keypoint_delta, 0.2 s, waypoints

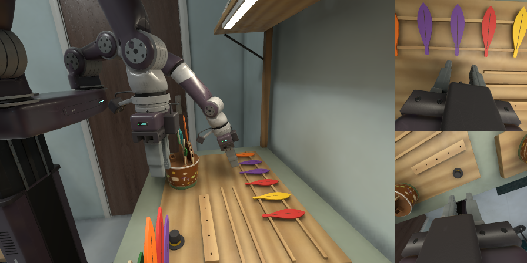R -90 183 354, 0 100 0, -18 0 -98, 24. L 119 329 656, 33 95 -1, -10 3 -99, 40. Base. Camera 413, -2 30 96, 100 6 0

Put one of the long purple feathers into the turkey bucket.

R500500500500500501500500501 L509528508519495503504499504 B500500500
